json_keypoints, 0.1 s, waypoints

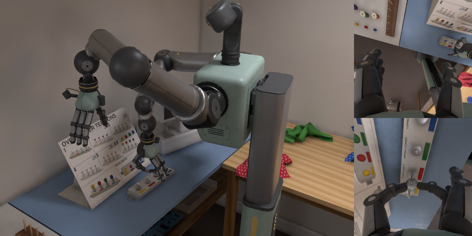R 381 8 80, 0 0 -100, -100 -2 0, 18, tips 0 -20 129, 23 82 143, 0 15 131, -23 82 143. L 410 341 428, 0 0 -100, 0 -100 0, 126, tips 0 76 145, 23 -74 147, 0 -74 147, -23 -74 147. Base. Camera -312 1330 1047, 35 -83 -43, -92 -40 2
{"right": {"points": [381.1, 8.0, 199.8, 400.3, 8.3, 79.8, 362.5, 7.5, 79.7], "thumb": [0.0, -20.4, 128.9], "index": [23.0, 82.0, 143.4], "middle": [0.0, 15.1, 130.5], "ring": [-23.0, 82.0, 143.1]}, "left": {"points": [410.1, 340.8, 547.6, 409.9, 267.7, 427.6, 409.8, 413.8, 427.5], "thumb": [0.0, 75.7, 144.9], "index": [23.0, -74.0, 146.6], "middle": [0.0, -74.0, 146.6], "ring": [-23.0, -74.0, 146.6]}, "base": [0.0, 0.0, 0.000]}

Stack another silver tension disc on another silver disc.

{"right": {"points": [381.9, 10.1, 191.1, 394.3, 9.9, 71.2, 370.6, 9.7, 71.0], "thumb": [0.0, -17.1, 128.0], "index": [23.0, 81.9, 143.5], "middle": [0.0, 9.5, 127.6], "ring": [-23.0, 82.4, 142.6]}, "left": {"points": [410.2, 340.0, 547.6, 410.1, 266.9, 427.6, 410.0, 413.0, 427.6]}, "base": [0.0, 0.3, 0.000]}
